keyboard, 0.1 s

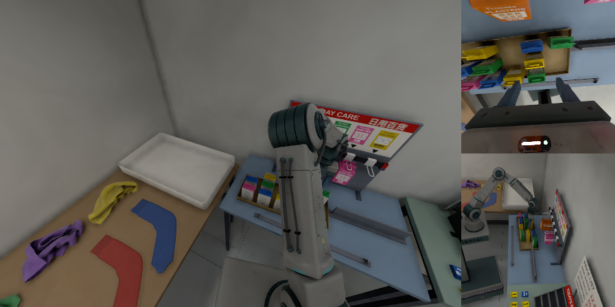R 377 592 455, -3 99 -10, 91 -1 -42, 73. Base. Camera 816, 0 68 74, 100 0 0

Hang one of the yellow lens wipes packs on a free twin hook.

> a23 f7 s1 k2 j1
